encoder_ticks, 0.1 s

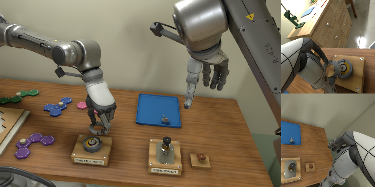R joints 69 67 -32 109 -110 97 -131, 591 -235 302, 0 0 -100, 100 0 0, 104, tips 9 -10 133, 25 112 135, 7 113 135, -11 113 131. L joints 70 50 -67 122 96 -58 -21, 503 25 93, -2 3 -100, 20 98 2, 30, tips 14 -19 125, 17 -81 124, 7 -48 68, -11 -46 60. Torso joints 673. Camera 69 -454 639, 67 50 -54, 64 -77 7
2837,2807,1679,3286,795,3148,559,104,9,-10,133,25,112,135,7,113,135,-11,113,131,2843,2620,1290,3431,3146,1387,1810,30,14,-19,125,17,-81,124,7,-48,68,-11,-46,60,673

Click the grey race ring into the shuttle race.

2839,2807,1679,3284,795,3150,558,104,9,-10,133,25,112,135,7,113,135,-11,113,131,2836,2615,1283,3449,3181,1377,1749,15,15,-40,120,20,-62,117,7,-49,68,-11,-46,60,672
